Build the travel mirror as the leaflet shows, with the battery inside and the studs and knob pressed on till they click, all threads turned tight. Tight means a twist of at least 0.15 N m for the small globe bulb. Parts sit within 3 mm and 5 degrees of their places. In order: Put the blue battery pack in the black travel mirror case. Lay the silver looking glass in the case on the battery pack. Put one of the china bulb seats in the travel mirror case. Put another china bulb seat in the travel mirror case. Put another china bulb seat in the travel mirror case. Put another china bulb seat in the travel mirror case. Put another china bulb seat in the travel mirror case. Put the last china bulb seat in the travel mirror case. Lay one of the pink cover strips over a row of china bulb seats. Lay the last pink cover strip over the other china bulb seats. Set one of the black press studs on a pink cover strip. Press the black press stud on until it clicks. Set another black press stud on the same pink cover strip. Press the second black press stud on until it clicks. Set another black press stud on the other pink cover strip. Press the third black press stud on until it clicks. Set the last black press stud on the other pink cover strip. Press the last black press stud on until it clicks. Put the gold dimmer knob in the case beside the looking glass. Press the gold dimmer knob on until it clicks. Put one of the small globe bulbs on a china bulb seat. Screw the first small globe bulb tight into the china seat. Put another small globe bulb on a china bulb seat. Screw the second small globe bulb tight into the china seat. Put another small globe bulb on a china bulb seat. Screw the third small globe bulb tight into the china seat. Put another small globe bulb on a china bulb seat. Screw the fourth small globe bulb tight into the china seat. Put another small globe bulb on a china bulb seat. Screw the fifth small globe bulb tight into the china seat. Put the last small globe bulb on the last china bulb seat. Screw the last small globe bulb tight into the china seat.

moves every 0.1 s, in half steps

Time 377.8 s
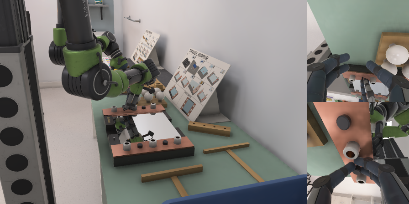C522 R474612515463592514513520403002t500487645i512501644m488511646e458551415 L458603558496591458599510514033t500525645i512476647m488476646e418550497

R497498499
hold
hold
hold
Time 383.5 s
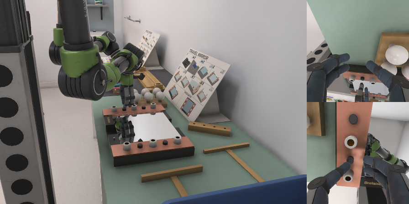C522 R473606511500600500546500411025t500477647i512519646m488519647e456551413 L458603558496591458599510514033t500525645i512476647m488476646e418550497

R497478499
hold
hold
hold
hold
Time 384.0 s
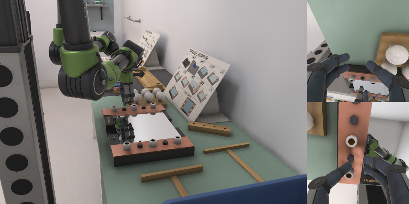C522 R473604512500600500546500411022t500479646i512519646m488519647e456551414 L458603558496591458599510514033t500525645i512476647m488476646e418550497

R499496498 L499496498
R499486498e500486500 L499484498e500486500
R499470498e500470500 L499470498e500470500
R499452498e500454500 L499452498e500454500
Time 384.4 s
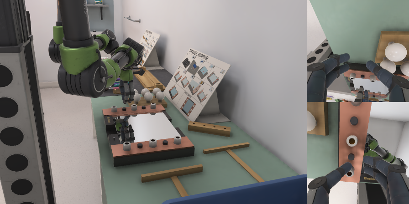C522 R473601512500600500546500411022t500479646i512519646m488519647e456549414 L458599558496591458599510514033t500525645i512476647m488476646e418548497

R499440498e500448500 L499440498e500448500
R499436498e500446500 L499436498e500446500
R499438498e500446500 L499438498e500446500
R499444498e500446500 L499444498e500446500
